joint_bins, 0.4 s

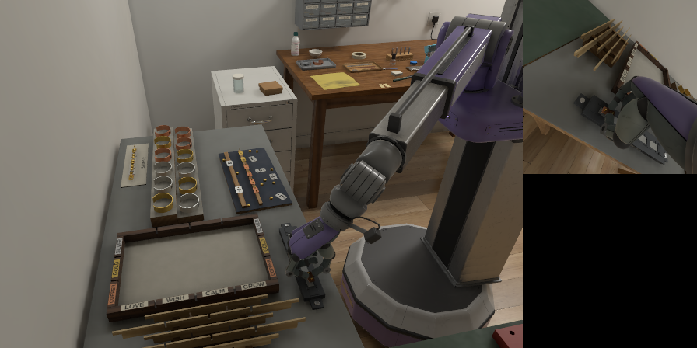R joints -44 81 225 -23 -56 51, 649 515 21, -7 5 -100, 100 5 -7, 0, tips 17 35 104, 19 57 103, 7 34 80, -8 30 72, -18 31 65. Torso joints 683. Base. Camera 824 1043 652, -12 -82 -56, -99 15 -1

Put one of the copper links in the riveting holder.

128 127 129 128 128 128 0 128 128 128 128 128 128 128 128 128 128 128 128 128 128 128 128 128 128 128
